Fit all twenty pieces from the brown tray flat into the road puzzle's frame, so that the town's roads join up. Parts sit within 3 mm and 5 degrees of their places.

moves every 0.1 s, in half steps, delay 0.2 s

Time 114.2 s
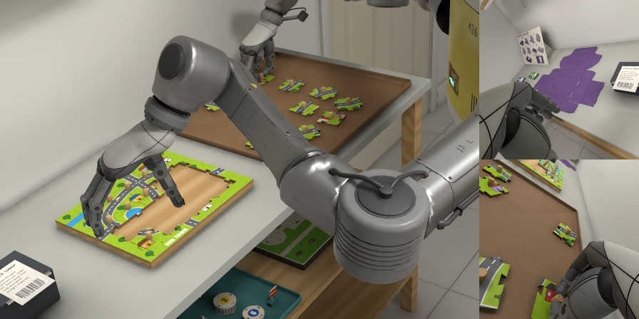C531 R492739746499600500420500440000t518538623i519563625m507547580r489544571e573669708 L446666489501600500594499535104t509510633i525388635m506387635r489387631e527641433

R502468496500512500500m500500497r500501497e521478510
R499458488500520500500
R493452476500526500500
R479462444501530502500
R465478415499530503500
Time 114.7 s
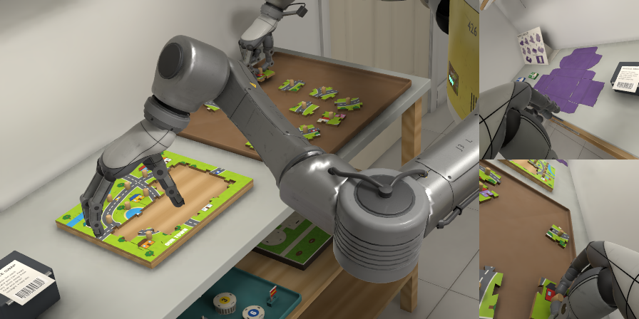C531 R491735745500600500416500445000t518539623i519563624m507547575r489544566e579665710 L446666489501600500594499535104t509510633i525388635m506387635r489387631e527641433

R458490400498530501500
R456496397498530501500
R457498396499530503500
R458498398499528503500
R457498396499528503500
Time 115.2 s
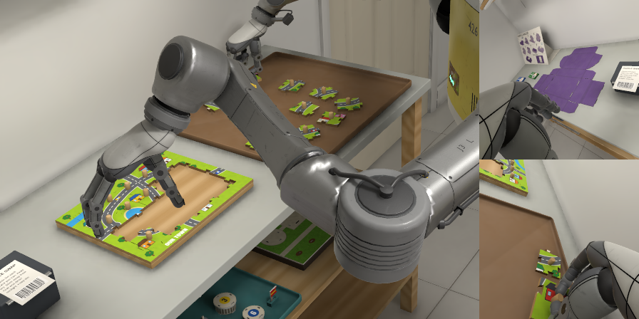C531 R481729723501600500404501474000t518539623i519563624m507547575r489545566e588657712 L446666489501600500594499535104t509510633i525388635m506387635r489387631e527641433

R456498397499530503500
R456496397499530503500
R457496399499530503500
R457496399501530502500
R457496399501530502500
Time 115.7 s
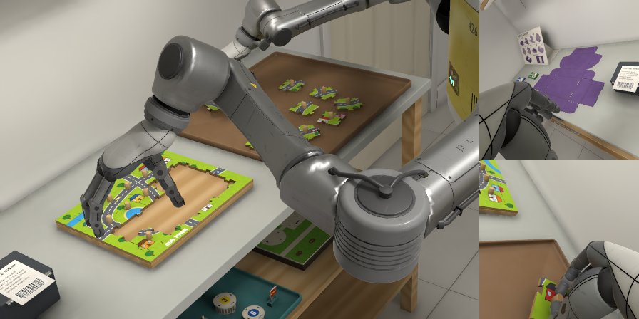C531 R469729696500600500400500501000t518539623i519563624m507547575r489545566e582669709 L446666489501600500594499535104t509510633i525388635m506387635r489387631e527641433

R457496399501530502500
R457498399500530500500
R457498399500528500500
R457498399501528502500
R458498398501528502500
